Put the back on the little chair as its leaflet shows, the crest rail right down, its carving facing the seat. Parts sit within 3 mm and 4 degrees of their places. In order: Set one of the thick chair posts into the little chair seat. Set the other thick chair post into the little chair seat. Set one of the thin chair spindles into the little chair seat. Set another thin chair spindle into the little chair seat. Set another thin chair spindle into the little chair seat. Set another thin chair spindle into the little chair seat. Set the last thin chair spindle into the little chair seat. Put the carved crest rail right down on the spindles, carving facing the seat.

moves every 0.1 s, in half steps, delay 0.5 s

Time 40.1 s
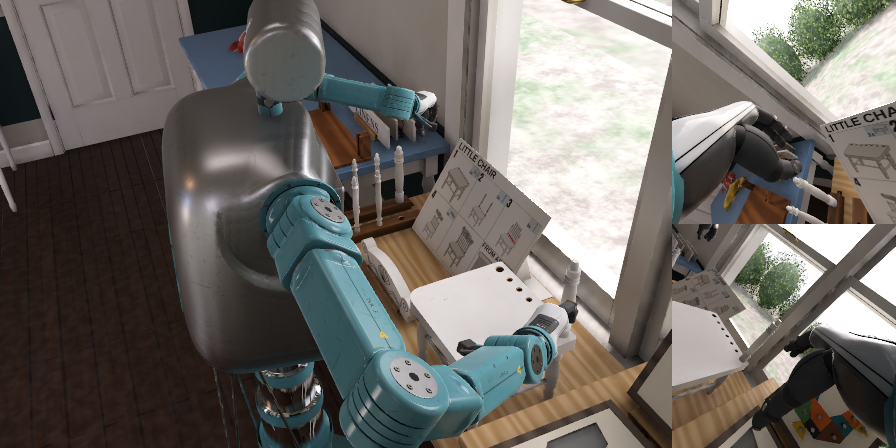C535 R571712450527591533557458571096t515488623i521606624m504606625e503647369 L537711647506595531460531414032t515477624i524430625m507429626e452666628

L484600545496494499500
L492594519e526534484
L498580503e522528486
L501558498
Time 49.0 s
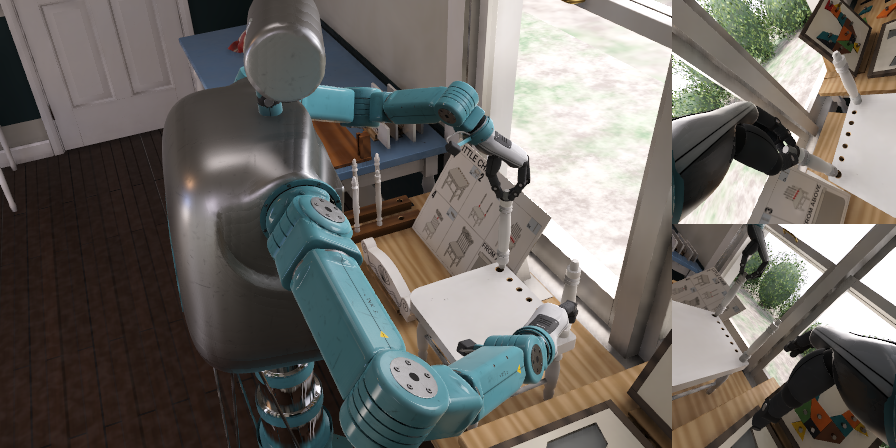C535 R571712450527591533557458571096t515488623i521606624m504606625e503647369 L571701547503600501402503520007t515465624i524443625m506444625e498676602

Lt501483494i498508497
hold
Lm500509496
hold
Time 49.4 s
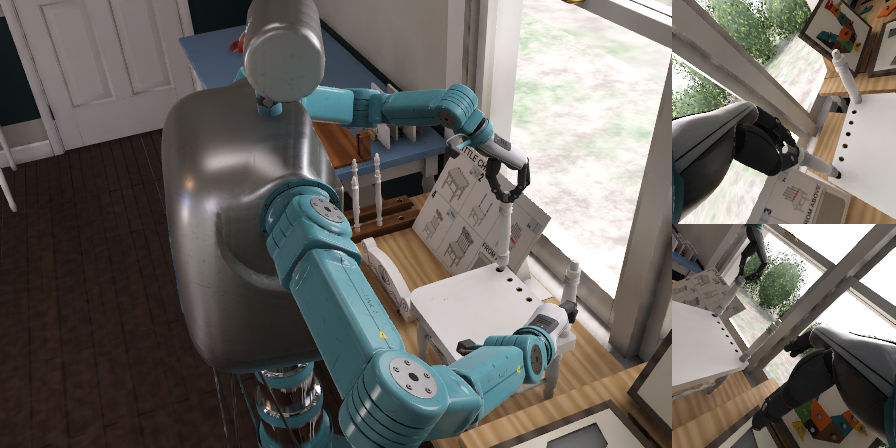C535 R571712449527591533557458571096t515488623i521606624m504606625e503647369 L571702546505600501402505520007t515465624i524443625m506444625e497677602

hold
L500500500t500488497i499506498m500507497
L500504500t499489497m500506497
L499508502
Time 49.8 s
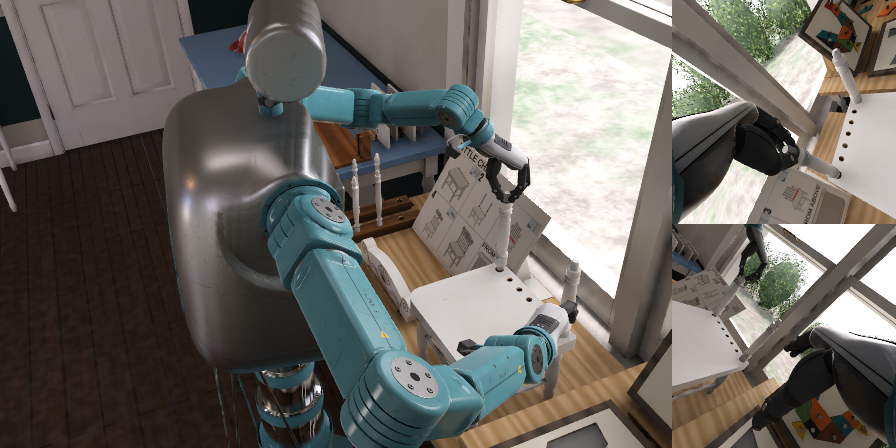C535 R571712450527591533557458571096t515488623i521606624m504606625e503647369 L571703546504600501402504520007t515465624i523443625m506444625e497677602

L499512502
L500512500
L500512500
L500510500
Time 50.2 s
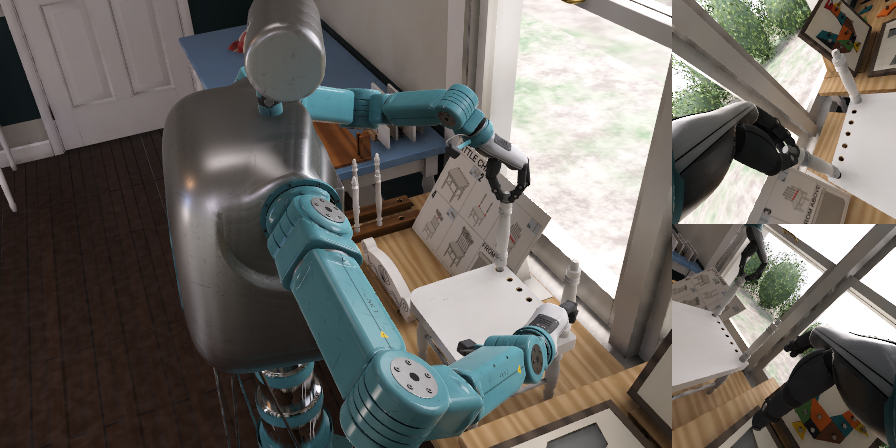C535 R571712450527591533557458571096t515488623i521606624m504606625e503647369 L571703546504600501402504520007t515466624i524443625m506443625e497677602

L500510500
L500510500
hold
hold
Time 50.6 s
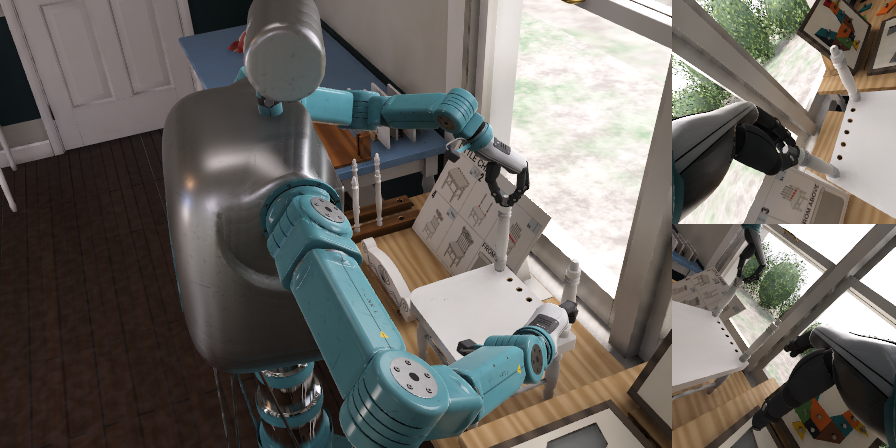C535 R571712450527591533557458571096t515488623i521606624m504606625e503647369 L571705547504600501402504520007t514466624i524443625m506443625e496678602

Lt500491498i499504499m500505498
Lt500497499i500501499m500502499
L500500500t500501500i500499500m500499500
Lt500501500i500499500m500499500
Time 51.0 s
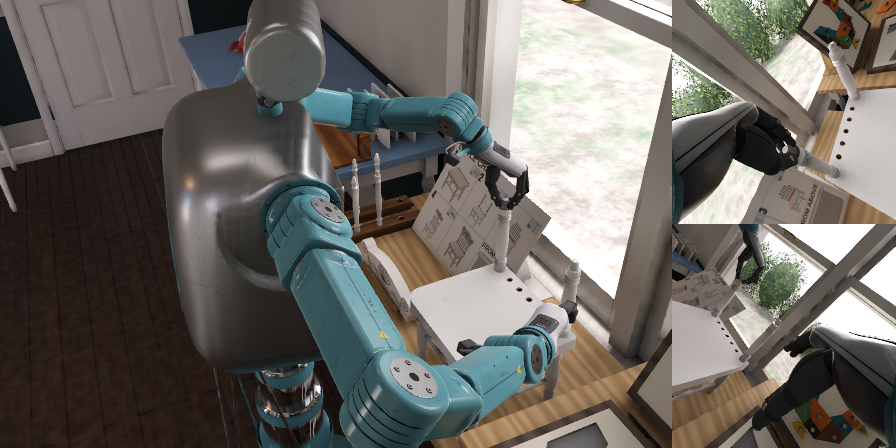C535 R571712450527591533557458571096t515488623i521606624m504606625e503647369 L571707546504600501402504520008t514466625i524443625m506443625e496679602

L500498500t500502500i500498500m500498500
L500494500t500502500i500498500m500497500
L500478500t500506500i500493500m500492500
L500458500t501510500i500489500m500488500
L498436503t501508500
L492426512500498500500m500495500
L476434542498488492500
L457452570497480486500
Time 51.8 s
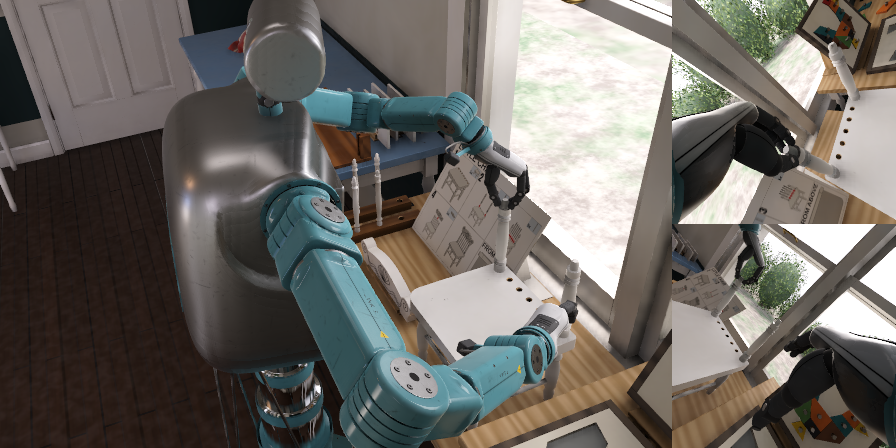C535 R571712450527591533557458571096t515488623i521606624m504606625e503647369 L571706547504600501402504520014t514469625i524440625m506440625e497678602

L447476580497476479500
L449494579498476474500
L453504572499476473500e404506555
L457508567500474471500e405502547
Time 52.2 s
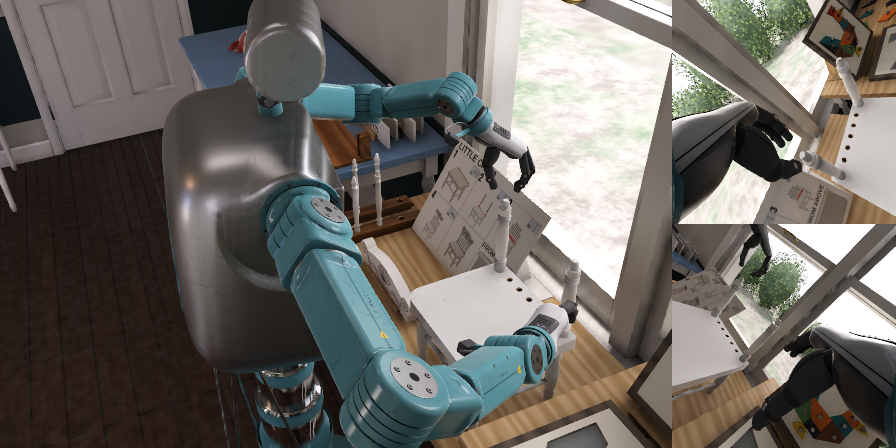C535 R571712449527591533557458571096t515488623i521606624m504606625e503647369 L570692548505600501402505518033t515477625i524430625m506429625e497673605

L455510566501472474500
L455512566501472477500
L455516569504470481500
L454518570505466486500
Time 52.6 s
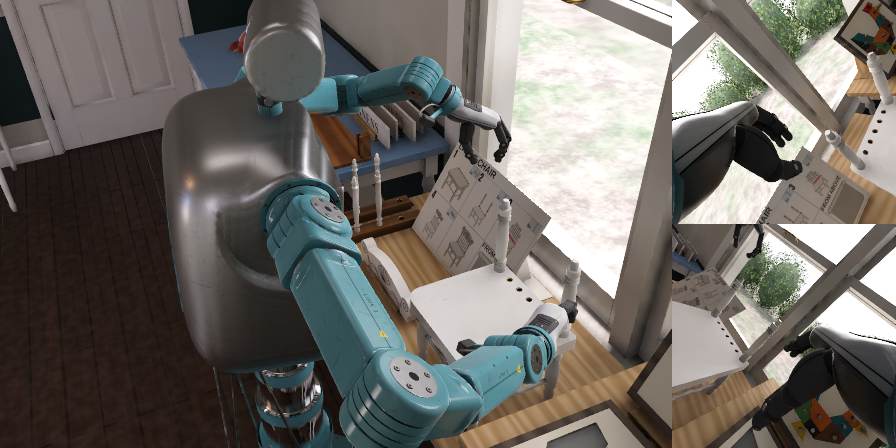C535 R571712450527591533557458571096t515488623i521606624m504606625e503647369 L560688565522598501402522501033t515478625i524429625m506429625e478674618

L453520572503464492500
L455520573501462498500
L458522573500460500500
L459524571500460500500
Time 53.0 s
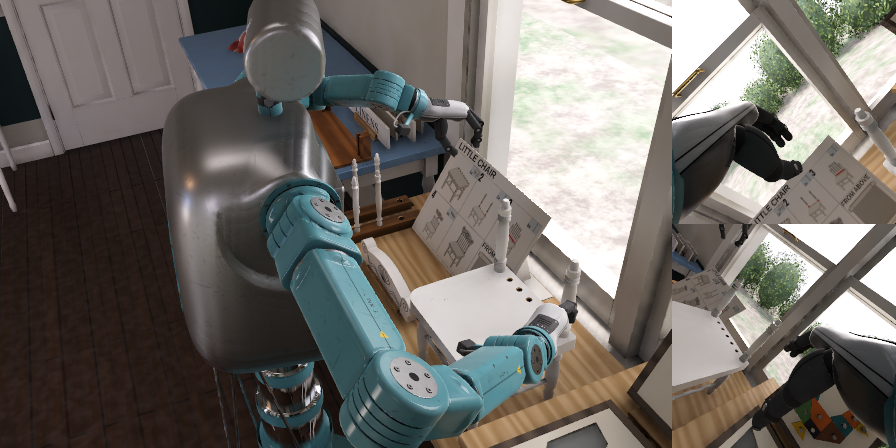C535 R571712450527591533557458571096t515488623i521606624m504606625e503647369 L551690580539592508410540482033t515478625i524429625m506429625e459673625

L459528571501462503500e473476508
L459528571501462503500
L459530571499462502500
L459532571499462502500
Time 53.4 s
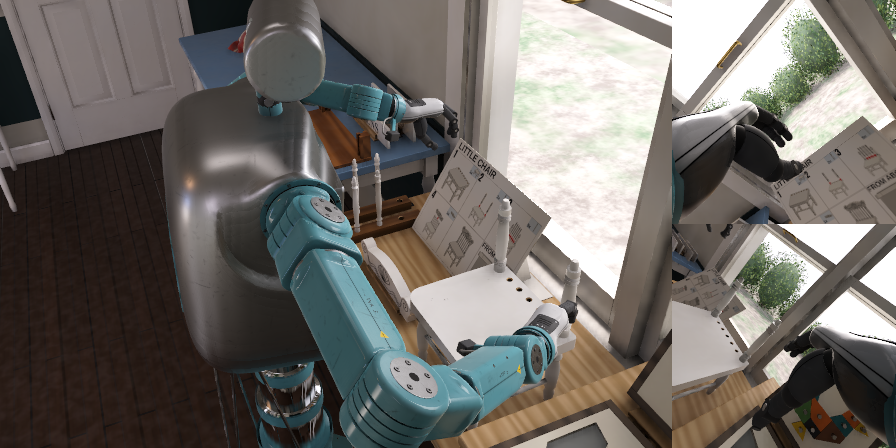C535 R571712450527591533557458571096t515488623i521606624m504606625e503647369 L541694596540589520421545459033t515478625i524429625m506429625e448669627

L459534571498462503500
L459534571494462505500
L461534568490466508500
L465536566483468510500
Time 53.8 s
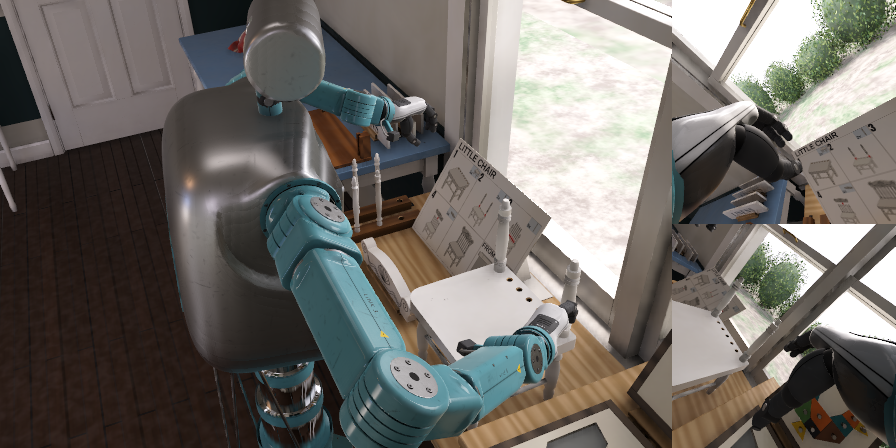C535 R571712450527591533557458571096t515488623i521606624m504606625e503646369 L532700611532590530435544438033t515478625i524429625m506429625e442664629

L467538562478470511500
L469538559476472510500
L471542557474474509500
L470550555472476510500
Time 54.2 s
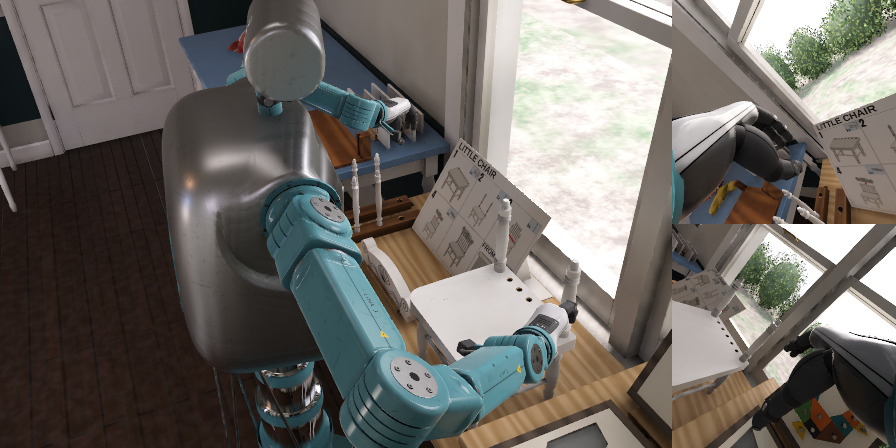C535 R571712450527591533557458571096t515488623i521606624m504606625e503646369 L522707627521592534454540421033t515478625i524429625m506429625e439660630

L470562555471476507500
L472574551475476505500
L477588540483482503500
L485596526492488502500
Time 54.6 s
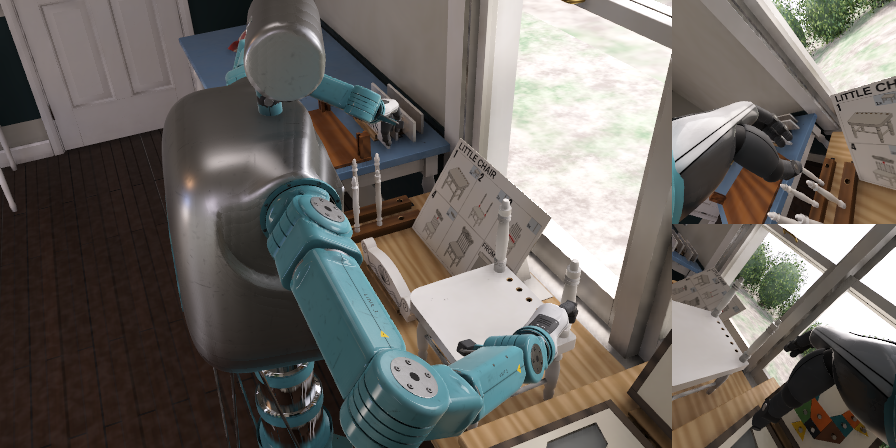C535 R571712450527591533557458571096t515488623i521606624m504606625e503646369 L515716640508597522470523407033t515478625i524429625m506429625e437655630

L494586513497492501500
L499572502e512546489
L501554498
L500536500
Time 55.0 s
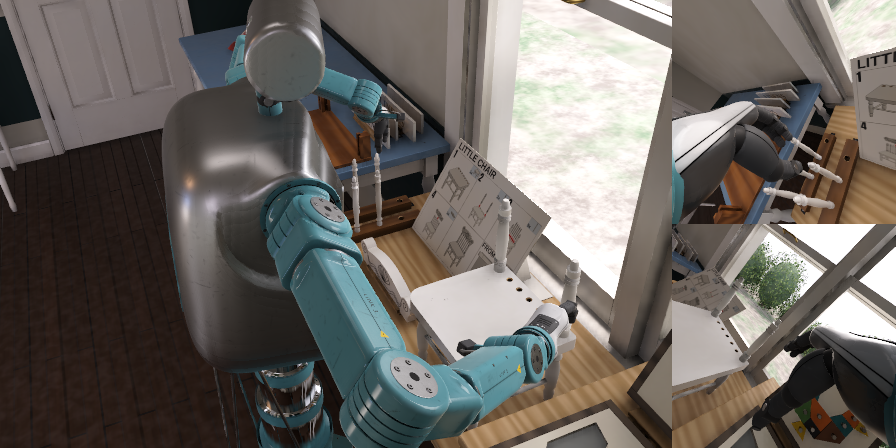C535 R571712450527591533557458571096t515488623i521606624m504606625e503646369 L509730650501600503486503401033t515478625i524429625m506429625e436658630

L500524500
L500516500
L501508498
L500502500
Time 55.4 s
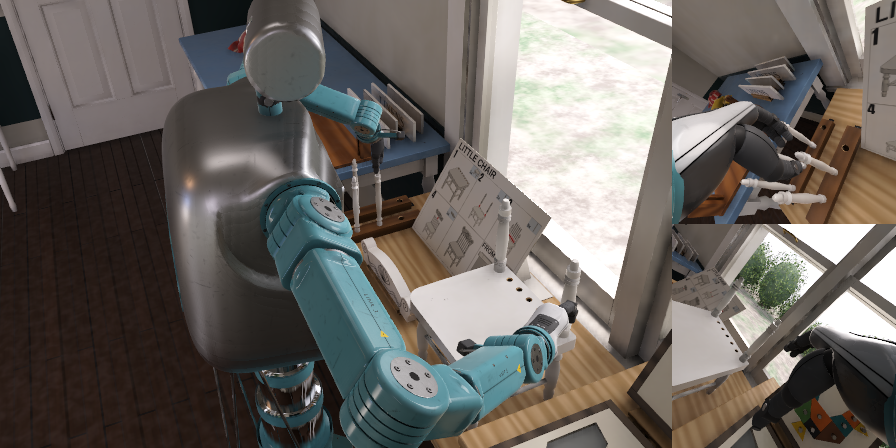C535 R571712450527591533557458571096t515488623i521606624m504606625e503647369 L507748653500600500491500400033t515478625i524429625m506429625e439668628

L500500500
hold
Lt500496500i500502500m500503500
Lt500494500i500504500m500505500
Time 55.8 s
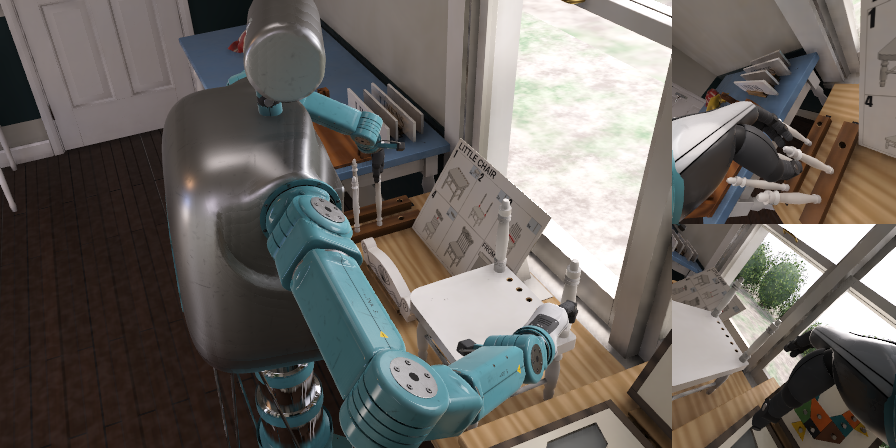C535 R571712450527591533557458571096t515488623i521606624m504606625e503647369 L507752653500600500491500400033t515478625i524429625m506429625e440670627

Lt500494500m500505500
Lt500494500i500504500m500505500
Lt500495500i500504500m500505500
Lt500495500i500504500m500505500
Lt500495500i500504500m500505500
Lt500495500i500504500m500505500
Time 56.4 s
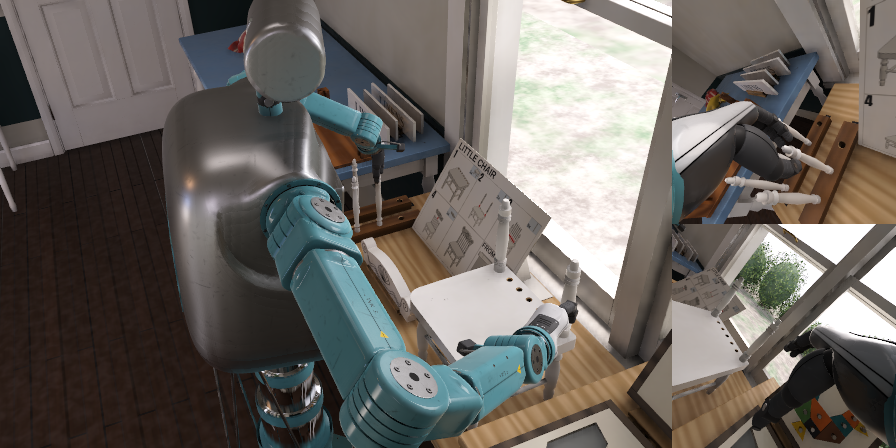C535 R571712450527591533557458571096t515488623i521606624m504606625e503647369 L507753652500600500491500400028t515475625i524431625m506432625e440670627

Lt500495500i500504500m500506500
Lt500499499i500505500m500503499
Lt500495498i499501499
Lt501487495i499504498m500504497
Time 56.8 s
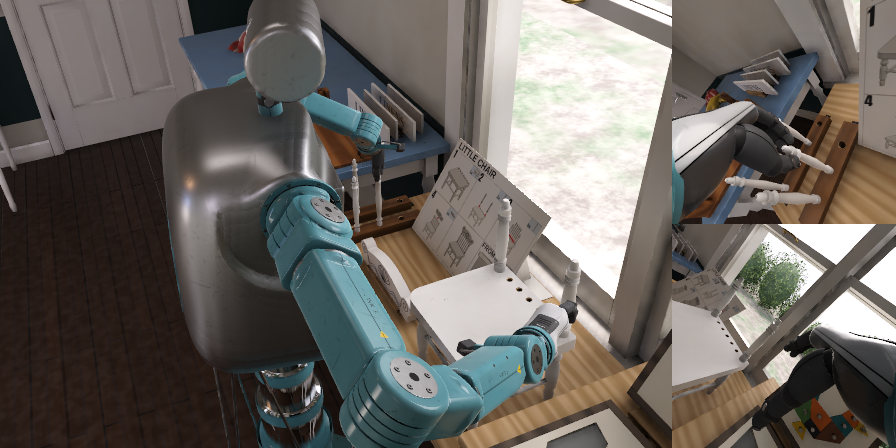C535 R571712450527591533557458571096t515488623i521606624m504606625e503647369 L507753652500600500491500400015t515467625i524437625m506439626e440670627

Lt502480493i498506497m499507496
Li498508497
Li498509497
Li498510497
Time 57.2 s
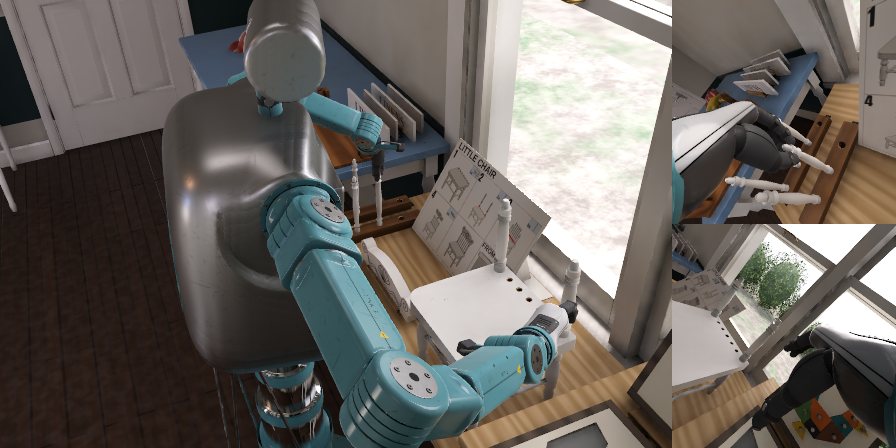C535 R571712450527591533557458571096t515488623i521606624m504606625e503647369 L507752652500600500491500400009t515466625i524440626m506443626e440670627

hold
hold
L500482500
L500462500
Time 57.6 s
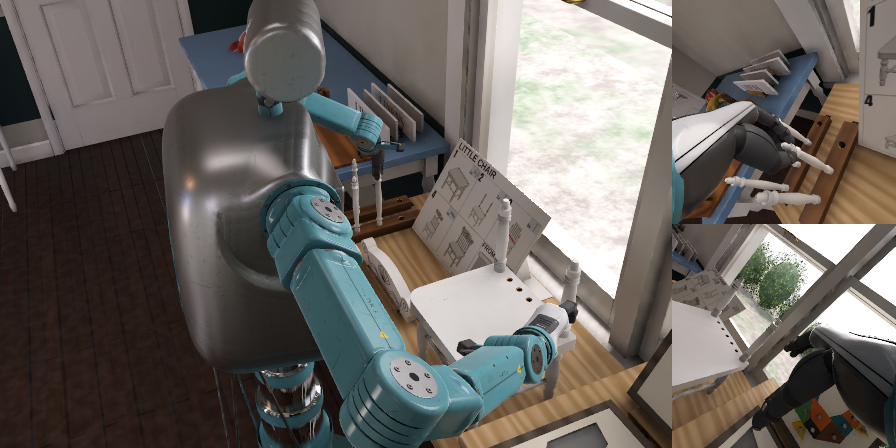C535 R571712450527591533557458571096t515488623i521606624m504606625e503647369 L507753652500600500491500400006t516462624i524438625m506444624e440670627

L500442500
L501426498
L506408492
L510398482500502500500
L518400466500508500500t501485494i498511496m500505498
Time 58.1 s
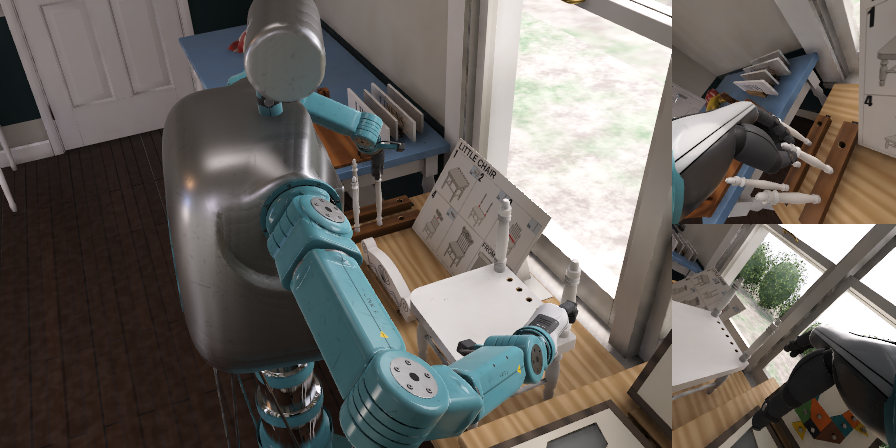C535 R571712450527591533557458571096t515488623i521606624m504606625e503647369 L507751652500600500491500400006t516462624i524439625m506444624e439670627

L528406449499514502500
L536420433499518502500
L542432424500520500500
L548446416500524500500
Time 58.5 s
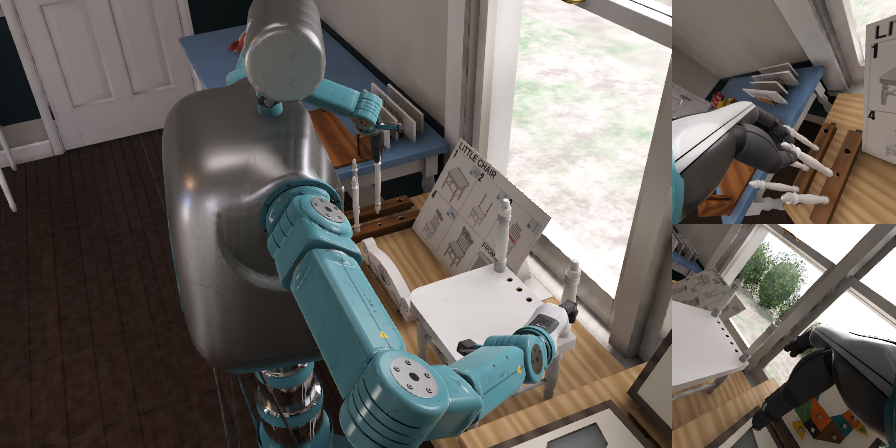C535 R571712450527591533557458571096t515488623i521606624m504606625e503647369 L508733651501600501491501400005t516462624i524438625m506444624e437656630

L551454411499526502500
L552462407499526502500e564554488
L553466405498528499500
L553468405498530499500
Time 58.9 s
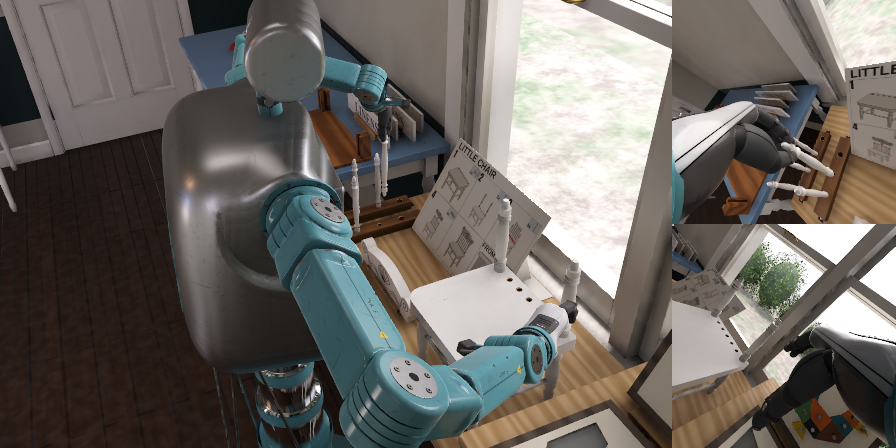C535 R571712449527591533557458571096t515488623i521606624m504606625e503647369 L514714639500600501480501402005t515462624i524439625m506444624e439656631

L551470404500532500500
L551474404500532500500e583522474
L550476401500532500500e584494480
L549476400499532502500e585472483
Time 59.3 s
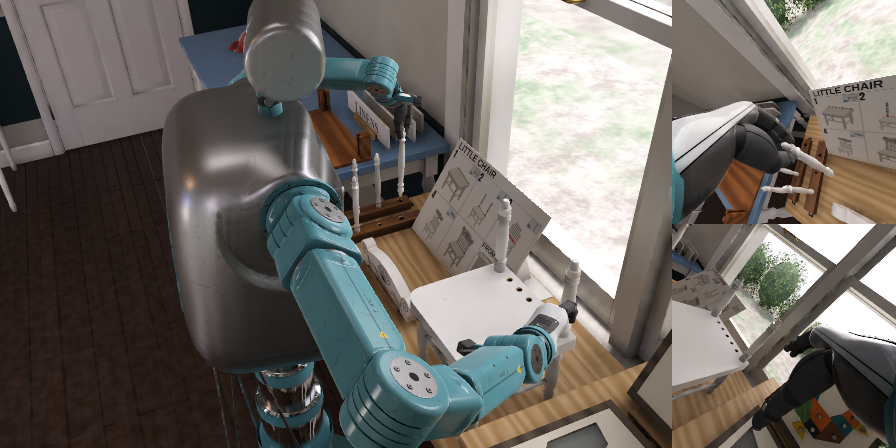C535 R571712450527591533557458571096t515488623i521606624m504606625e503647369 L523705623500600501464501407005t515462624i524439625m506444624e448664629

L548478402497534501500e580466479
L546480401498534499500e575462476
L544482400498534499500e575456471
L544486400500532500500t500485494i498511496e574462463
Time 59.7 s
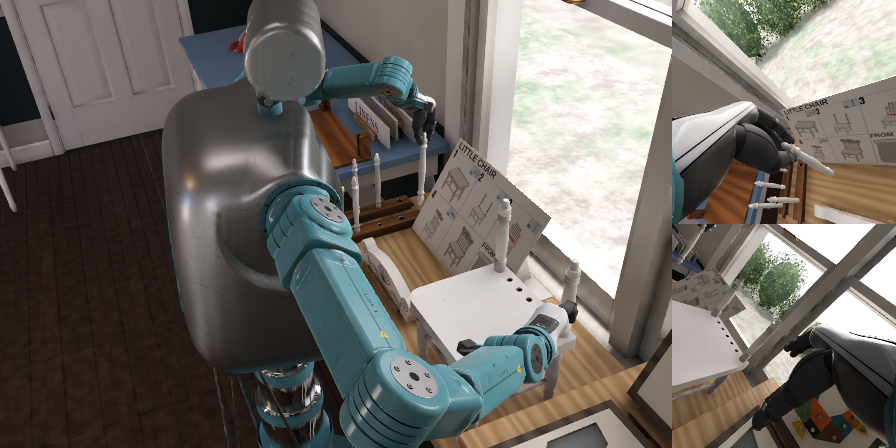C535 R571712450527591533557458571096t515488623i521606624m504606625e503647369 L535699602501600500444501417005t515462624i524439625m506444624e465672624

L543488398500532500500e572482452
L542490396498532499500e566498443
L541494395497530501500e562500438
L541496395498528499500e558498436
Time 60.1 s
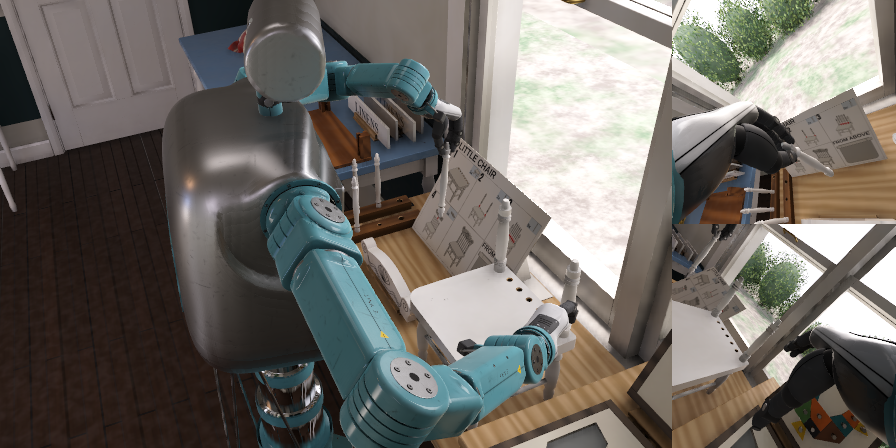C535 R571712450527591533557458571096t515488623i521606624m504606625e503647369 L546693578500600501423501436005t515462624i524439625m506444624e487663618

L538498395498526499500e553498432
L538502395498524499500e550498427
L538502395498524499500e545496424
L542504396498522499500e541496422
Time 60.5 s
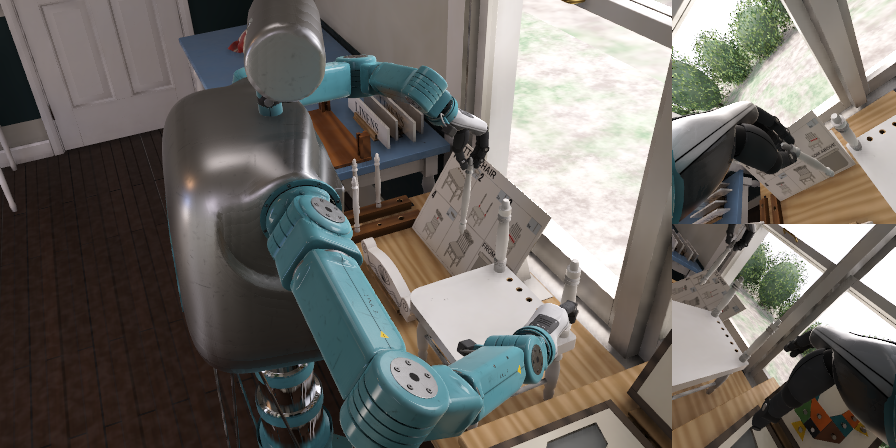C535 R571712450527591533557458571096t515488623i521606624m504606625e503647369 L554691559500600501412500453005t514462624i524439625m506444624e498661609

L547506399498518499500e536494418
L556512407498512499500e530494414
L564514418499506497500e524494412
L566520436e519488423
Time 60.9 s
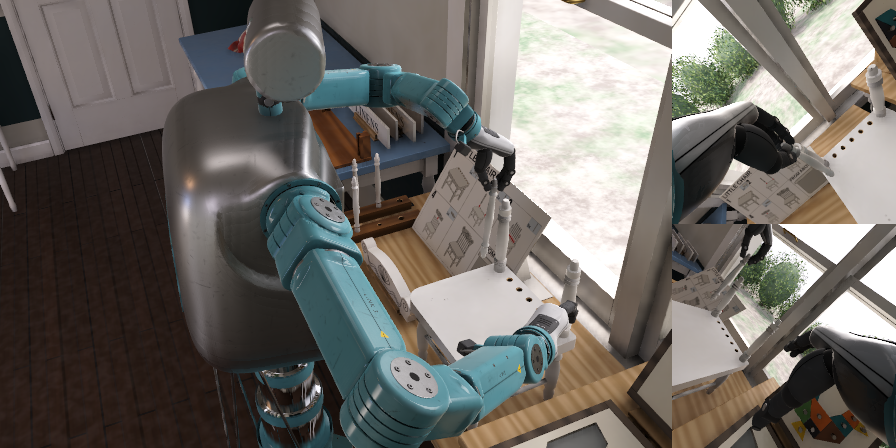C535 R571712450527591533557458571096t515488623i521606624m504606625e503646369 L564691533500600500404500474005t514462624i524439625m506444624e513660590

L565522457e513478441
L555518480498500499500e509472462
L539514493e505476479
L522508500e501490491
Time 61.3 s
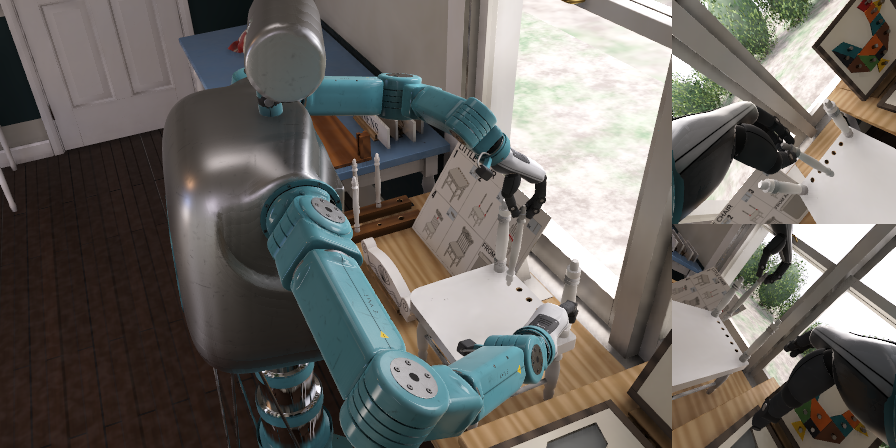C535 R571712450527591533557458571096t515488623i521606624m504606625e503646369 L573692514499600500401499485005t514462624i524439625m506444624e518659576

Le500496500
hold
Lt502485495i498512496m501504499
hold
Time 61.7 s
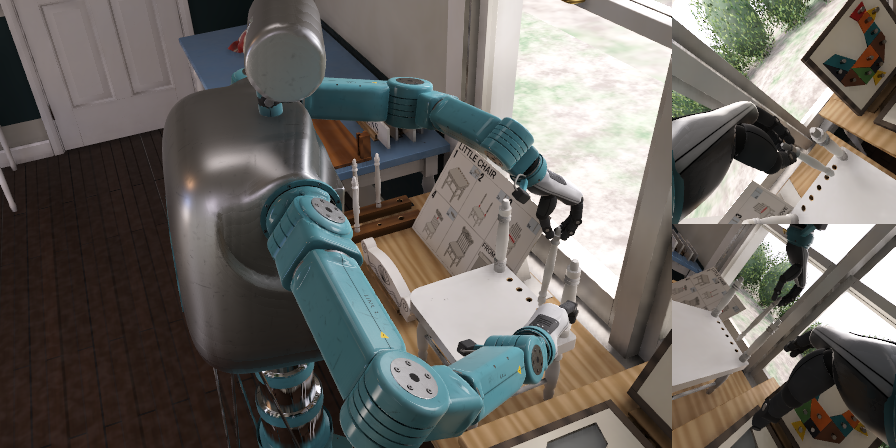C535 R571712450527591533557458571096t515488623i521606624m504606625e503647369 L587697504499600500401499486005t514462624i524439625m506444624e522653561

L499504502501500498500
L497510501499500497500e501496506
L497512501499500497500
L500510500499500497500
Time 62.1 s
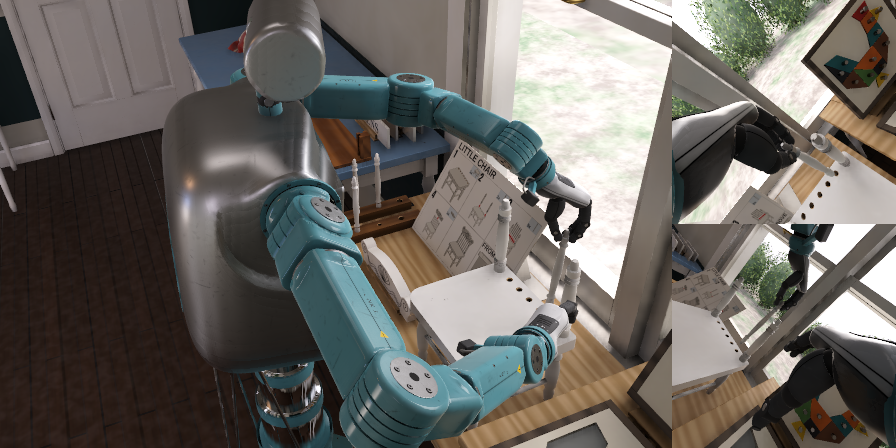C535 R571712450527591533557458571096t515488623i521606624m504606625e503647369 L589698504500600500401500486005t514462624i524439625m506444624e522652561

L498512499499500497500
L497512501499500497500
L497512501501500496500
L499510502
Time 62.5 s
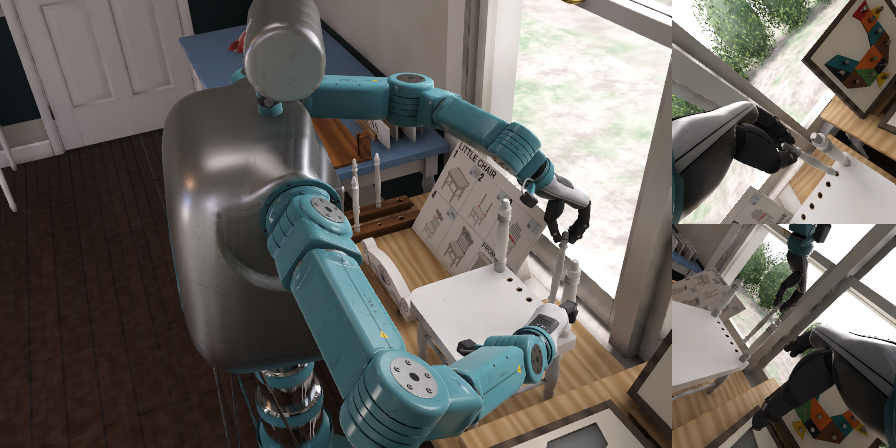C535 R571712450527591533557458571096t515488623i521606624m504606625e503647369 L589699504501600500401501486006t515462624i524439625m507444625e522652561

L499512502499500497500
L500512500
L500512500
L498510499
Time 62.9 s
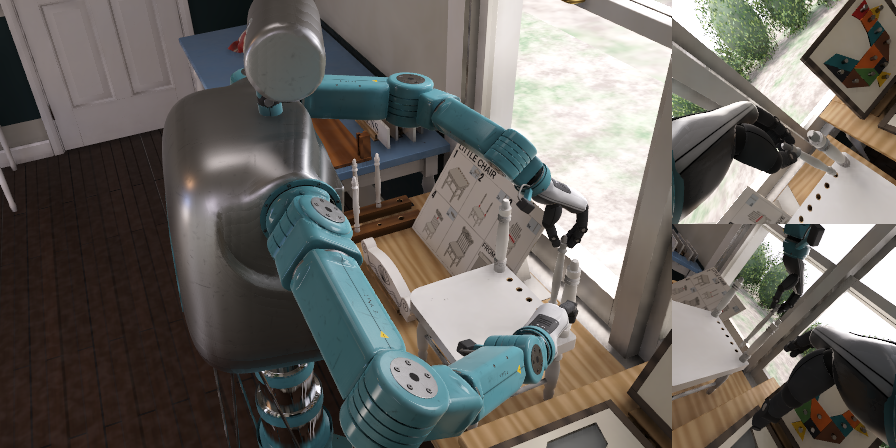C535 R571712450527591533557458571096t515488623i521606624m504606625e503647369 L588701504503600499401503486006t515462624i524439625m507444625e522653562

L500510500
L500510500
L500510500
L500510500
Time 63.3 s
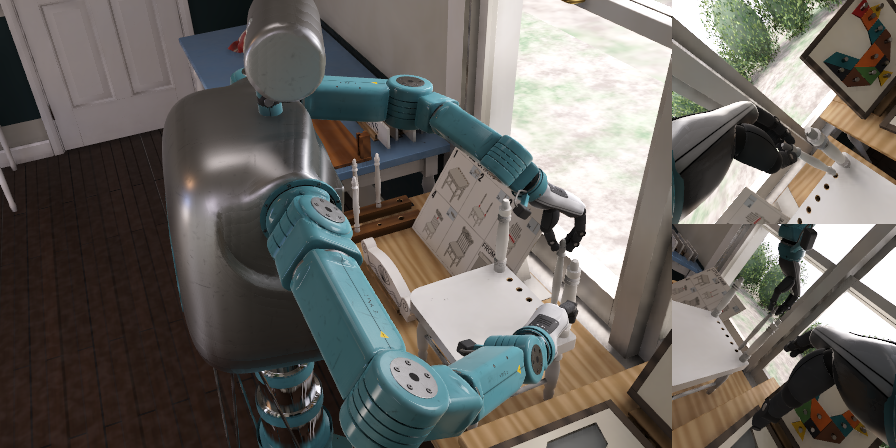C535 R571712450527591533557458571096t515488623i521606624m504606625e503647369 L588704504505600499401505486006t515462624i524439625m507444625e521655563

L500512500
L500512500
L500510500
L500510500
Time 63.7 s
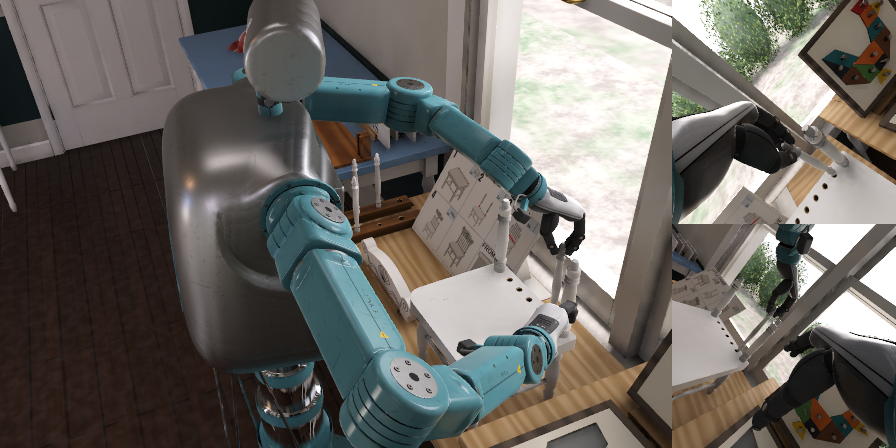C535 R571712450527591533557458571096t515488623i521606624m504606625e503647369 L588706504505600499401505486006t515462624i524439625m507444625e521657563

L500510500
L500510500
hold
hold
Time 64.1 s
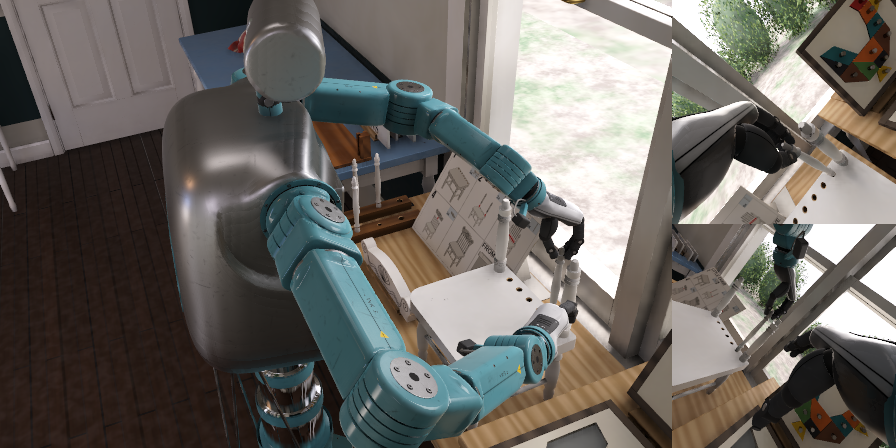C535 R571712450527591533557458571096t515488623i521606624m504606625e503647369 L588708504505600500401505486006t515462624i524439625m507444625e521658563

L500506500500500500500
hold
Lt502489496i498509497m500504498
L499504502t501496499i499503499m500501500
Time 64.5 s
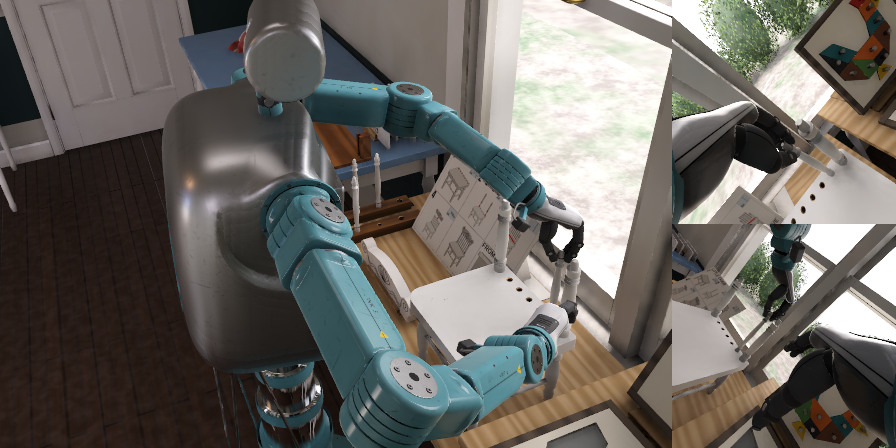C535 R571712450527591533557458571096t515488623i521606624m504606625e503647369 L588710504506600499401506486006t515462624i524439625m507444625e521659563

Lt500501500i500499500m500499500
L500502500t500501500m500498500
Lt500502500i500498500m500498500
L500498500t500502500i500498500m500497500
L500494500t500506500i500494500m500492500
L500478500t500511500i500489500m500488500
L500458500t500510500i500492500
L499438504i500497500e505464511
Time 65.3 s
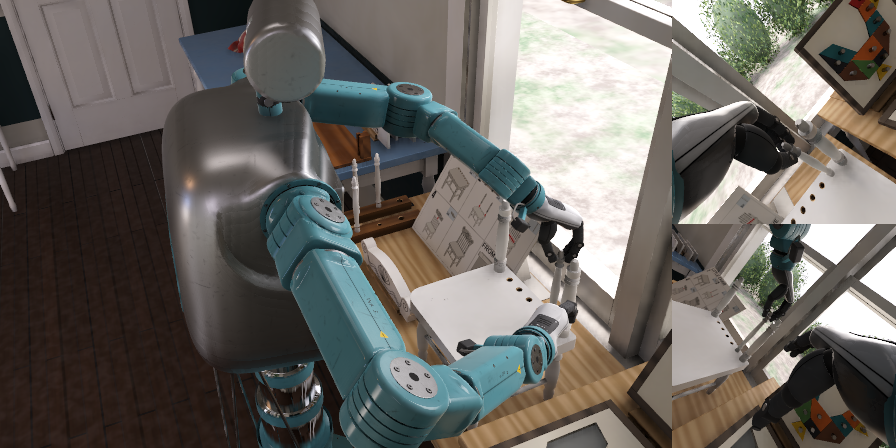C535 R571712450527591533557458571096t515488623i521606624m504606625e503647369 L588710504506600499401506486010t515465624i524437625m507442625e521659563

L493426514i500502500e504456519
L475432541499496497500e498466549
L457450567502490494500e487480579
L446472586503486488500e478492592
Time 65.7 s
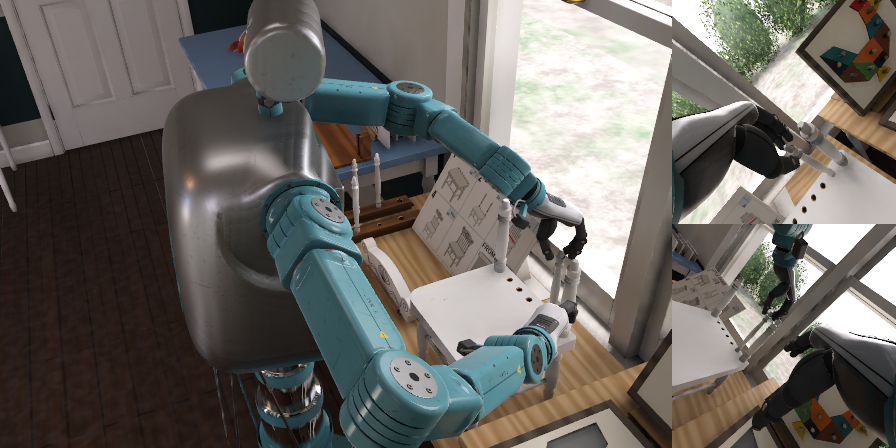C535 R571712450527591533557458571096t515488623i521606624m504606625e503647369 L588705504506600499401506486029t515474624i524428625m507431625e521657563

L441490593502484482500e470502593
L438502594506480477500e465510587
L438510594508478474500e463514576
L440514592511476473500e463518564
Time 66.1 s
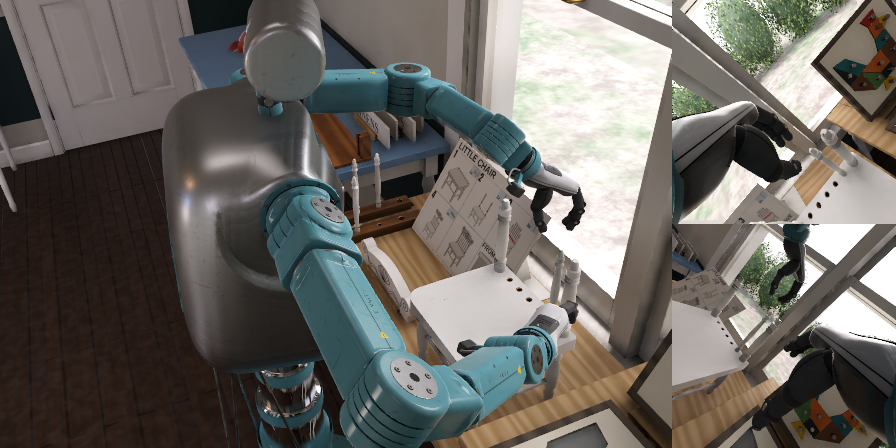C535 R571712449527591533557458571096t515488623i521606624m504606625e503647369 L583692512509600500402508483032t515477624i524430625m507430625e521650573

L440516592511476473500e463516557
L438516591510474478500e462514552
L438516591510472482500e462518545
L440516592508470488500e460516545
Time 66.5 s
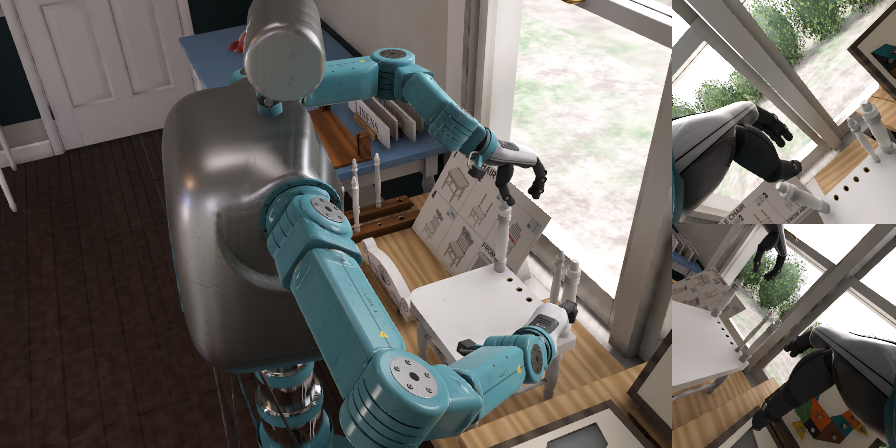C535 R571712450527591533557458571096t515488623i521606624m504606625e503646369 L571691532525597506408526470032t515477624i524430625m507430625e513651592

L440518592505470496500e457506548
L441520590502470501500e466466542
L441520590502470501500e475434534
L441520590501468503500e474428531
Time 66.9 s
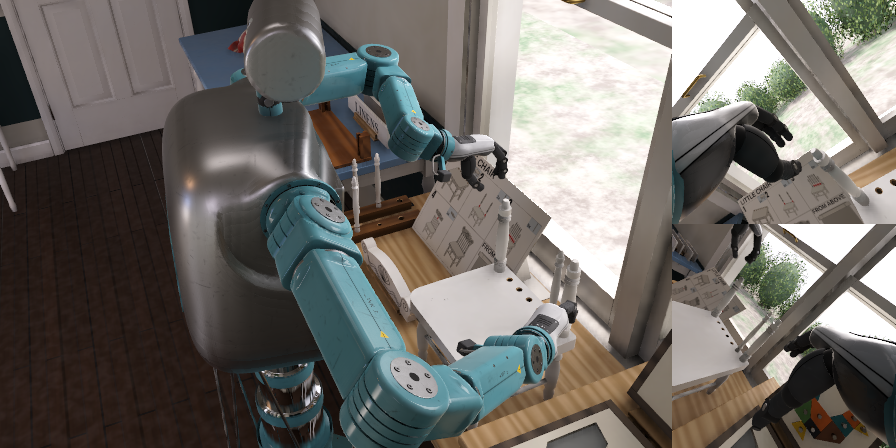C535 R571712450527591533557458571096t515488623i521606624m504606625e503646369 L559693552539590518421543457032t515477624i524430625m507430625e505654604

L438522591499468502500e466448528
L438524591499468502500e460464531
L439524589501468503500e453480533
L437526588499468504500e442500535
